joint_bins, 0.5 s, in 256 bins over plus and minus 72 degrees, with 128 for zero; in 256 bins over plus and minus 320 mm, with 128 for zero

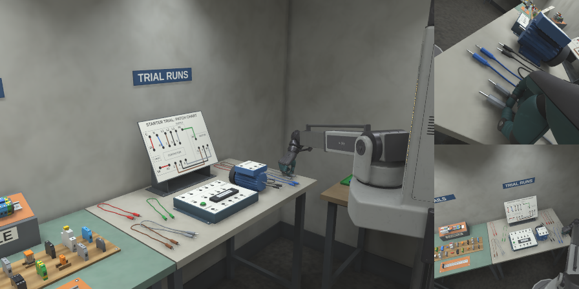R joints 55 79 273 30 -101 -119, 492 -493 0, -6 3 -100, 42 91 0, 0, tips 18 42 102, 19 55 103, 7 33 80, -8 30 72, -17 31 64. Torso joints 704. Base. Camera 86 1305 667, 41 -88 -26, -91 -42 -1

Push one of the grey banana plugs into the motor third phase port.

128 131 127 128 126 129 0 128 128 128 128 128 128 128 128 128 128 128 127 128 128 127 128 128 128 128
